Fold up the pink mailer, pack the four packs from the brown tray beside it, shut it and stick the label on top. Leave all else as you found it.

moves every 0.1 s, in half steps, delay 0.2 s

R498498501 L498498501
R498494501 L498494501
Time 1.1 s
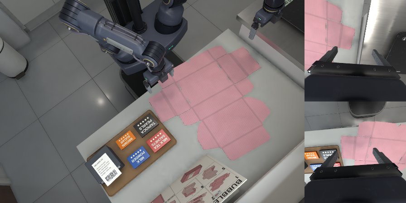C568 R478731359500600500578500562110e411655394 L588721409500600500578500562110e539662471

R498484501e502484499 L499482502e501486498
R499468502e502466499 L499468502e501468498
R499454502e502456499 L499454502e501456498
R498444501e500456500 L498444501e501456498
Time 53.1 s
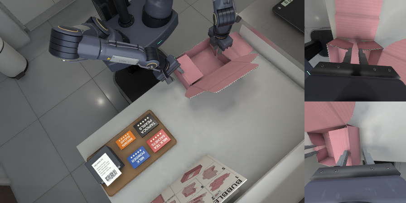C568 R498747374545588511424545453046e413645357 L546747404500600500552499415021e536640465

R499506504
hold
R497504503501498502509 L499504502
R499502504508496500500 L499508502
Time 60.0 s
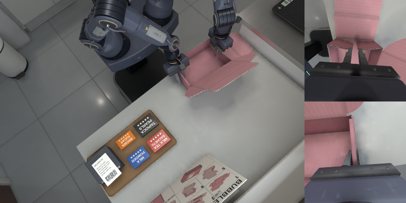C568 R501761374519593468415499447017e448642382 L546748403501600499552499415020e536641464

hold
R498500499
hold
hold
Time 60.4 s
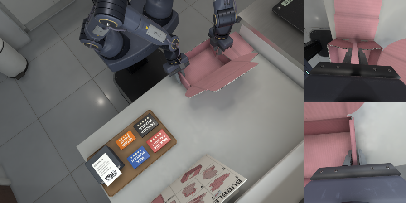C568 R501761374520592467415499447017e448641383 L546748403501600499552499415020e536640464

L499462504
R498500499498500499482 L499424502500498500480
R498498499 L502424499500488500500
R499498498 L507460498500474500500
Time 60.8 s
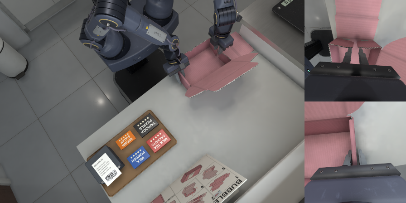C568 R501761374520592467415499447017e448641383 L546743404500600499552499415022e535640465

R494498484501498498500 L512490495500466500500
R485498465 L512504493500462500500
R473498436500496500500 L512512493499460502500
R466498417500494500500 L512512493500460500500
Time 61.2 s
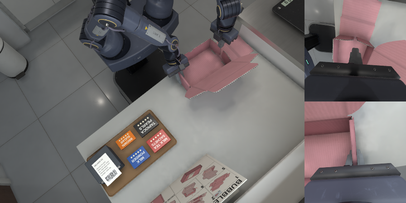C568 R500761372520592467416499446009e448641383 L548736403501600499567499425000e531637469

R466498422500494500500 L512512495500460500500
R471498433498496499500 L512512495500460500500
R477498443498496499500 L514514496500460500500
R475498441 L514514494500462500500
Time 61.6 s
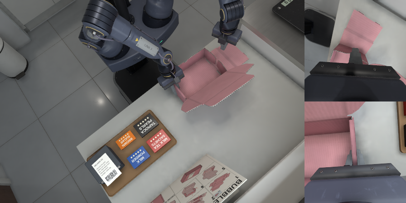C568 R494761357522592468418500443009e440641375 L551739401500600500585500447000e532638466

R468498422500496500500 L512514493500462500500
R462498408500494500500 L512514495500462500500
R463498412500494500500 L512514495500460500500
R473498434498496499500 L512514493500460500500
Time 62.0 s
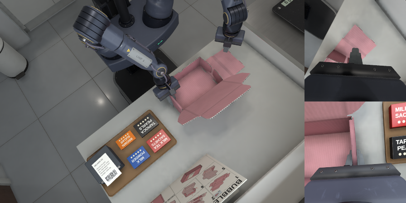C568 R489760343523592468420499440009e434641369 L554742400500600500596500473000e533639463

R485498465 L514514494500462500500
L516514496500462500500
R500504500499500502500 L514514496500460500500
R499510502 L514516496500460500500
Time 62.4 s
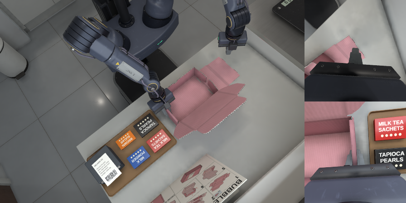C568 R484760331524592469421500438009e426643363 L557745398500600500600500500000e534640459

R499512502 L514516494500462500500
R497516503 L514518496500462500500
L512520493500460500500
L514520494498460499500
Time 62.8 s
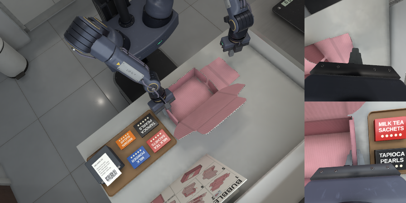C568 R485761331524592469421499438009e427644362 L560748397500600500596500528000e535642456

L512526493500460500500
L512530493500464500500
L506544493500474500500
R498516501 L503552497500486500500
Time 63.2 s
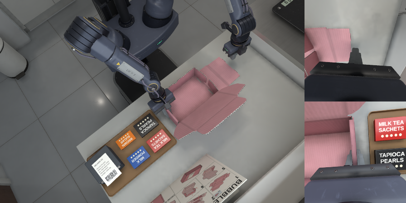C568 R485761331524592469421499438009e427644362 L563754396499600500584500554000e536644451

L498536499500494500500
L500514500
hold
hold
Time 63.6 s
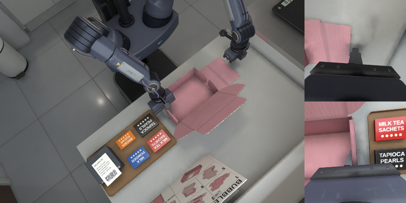C568 R485761331524592469421499438009e426644362 L564762395499600500578500562000e538649446

hold
hold
R498516501 L496496501
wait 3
L497510495
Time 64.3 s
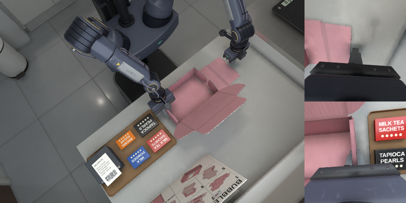C568 R485761331524592469421499438009e426644362 L563762395500600500579500562000e538649446

L492520491
L486518490
L484506489
L488502492
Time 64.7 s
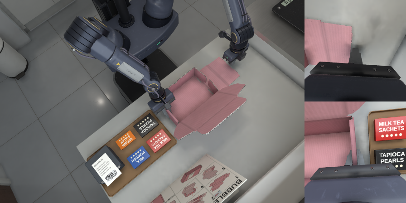C568 R485761331524592469421499438009e426644362 L563764394500600500579500562000e538650445

L491500493
L491492495
L490482493497502503500
L488474492488502513500
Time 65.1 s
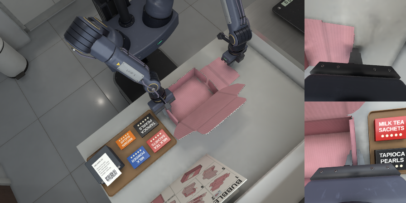C568 R485761331523592469421499438009e426644362 L562764394500600500578499562000e538650443

L486468490478500525500
L482466489474500534500
L479464486474500534500
L476470483474500534500
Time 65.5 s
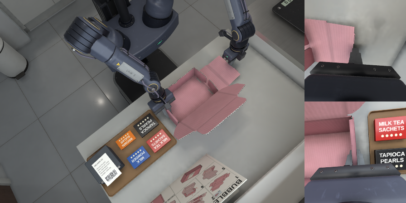C568 R485761331523592469421499438009e426644362 L561760393492600494578510561000e540649449

L471472479471500535500
L469480477471502535500
L465484475473502536500
L465490475474500534500
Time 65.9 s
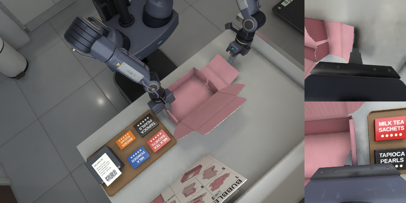C568 R485761331523592469421499438009e426644362 L558754391470593476573538557000e547652460

L465496475474500534500
L467508476474500534500
L469520478475500535500
L479522486480500526500e539564517
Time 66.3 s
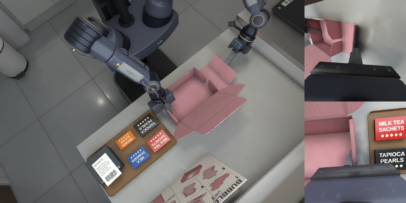C568 R484761331523592469421499438009e426644362 L554750387451578461561563547000e553658466

L484528489487500515500
L488532492497500503500
L490530493504500493500
L489524495510500486500
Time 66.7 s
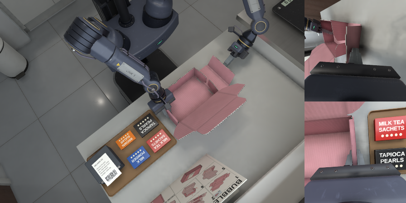C568 R484761331523592469421499438009e426644362 L550755384438561452549579538000e561671469

L491516495511500484500
L491504495510500488500
L487490494506500493500
L484474491504500495500
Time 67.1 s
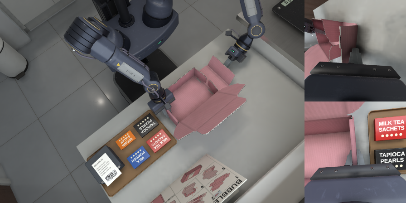C568 R484761331523592469421499438009e426644362 L549760383442568454554574542000e560670466

L481462488503500497538
L477460485503500497500
L475464485503502497540
L472468482503502497540
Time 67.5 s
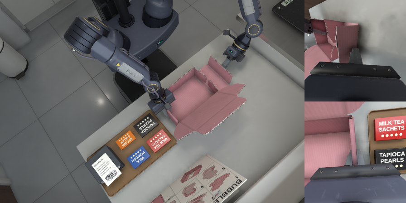C568 R484761331523592469421499438009e426644362 L547756382445572457556570544000e557664464

L469474478503500497537
L464480475
L457486469
L450492463
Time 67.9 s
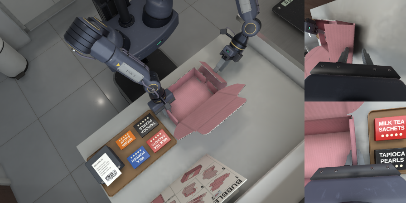C568 R484761331523592469421499438009e426644362 L542750378447574458558568546048e553659462

L443496459
L442504456
L443510459503500497500
L460514472509498484500
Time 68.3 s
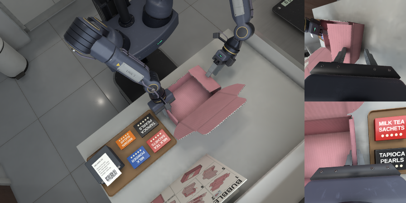C568 R484761331523592469421499438009e426644362 L533747371447574458558568546056e551657458

L479514486513496470495
L495512496511494468500
L500510500507494475492
L500510500504494478500
